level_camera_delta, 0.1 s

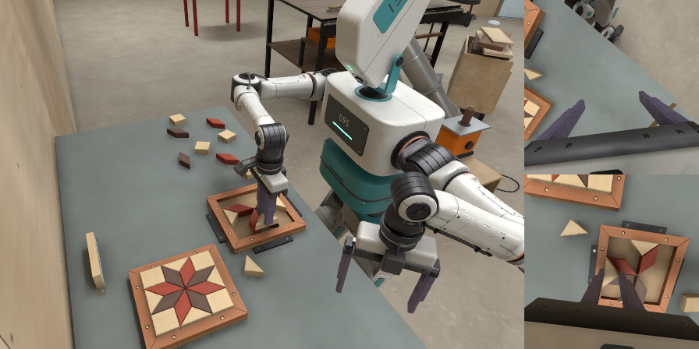R 40 726 742, -1 100 0, -44 0 90, 35. L 252 629 428, 0 100 0, 95 0 -30, 128. Base. Camera 1657, 3 62 79, 100 -4 0

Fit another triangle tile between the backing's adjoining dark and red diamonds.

R501500501500500500490 B500500500
